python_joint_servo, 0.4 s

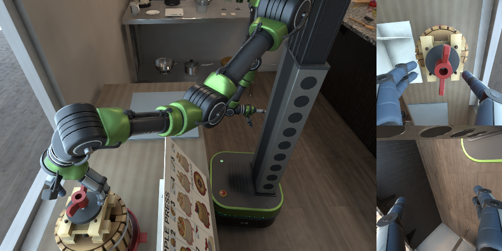R joints -10 -8 28 7 -109 10, -73 -235 588, -75 -13 -64, 65 -7 -75, 126, tips 0 -75 146, 12 74 147, -12 74 147. L joints 47 54 62 29 -88 136, 595 696 1090, -1 0 -100, 100 -5 -1, 88, tips 0 54 145, 12 -51 146, -12 -51 147. Torso joints 647. Base. Camera 310 998 1604, 6 -74 -67, -100 -7 0
right.servo_j([-0.168, -0.147, 0.489, 0.115, -1.901, 0.178])
right.gripper.move(0.126)
right.move_thumb(0.000, -0.075, 0.146)
right.move_index(0.012, 0.074, 0.147)
right.move_middle(-0.012, 0.074, 0.147)
left.servo_j([0.822, 0.947, 1.074, 0.512, -1.533, 2.379])
left.gripper.move(0.088)
left.move_thumb(0.000, 0.054, 0.145)
left.move_index(0.012, -0.051, 0.146)
left.move_middle(-0.012, -0.051, 0.147)
torso.move(0.647)
base.move(0.000, 0.000, 0.000)

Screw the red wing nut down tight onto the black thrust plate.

right.servo_j([-0.170, -0.147, 0.490, 0.118, -1.901, 0.179])
left.servo_j([0.872, 0.784, 1.396, 0.541, -1.691, 2.422])
left.gripper.move(0.090)
left.move_thumb(0.000, 0.054, 0.146)
left.move_index(0.012, -0.053, 0.146)
left.move_middle(-0.012, -0.053, 0.147)
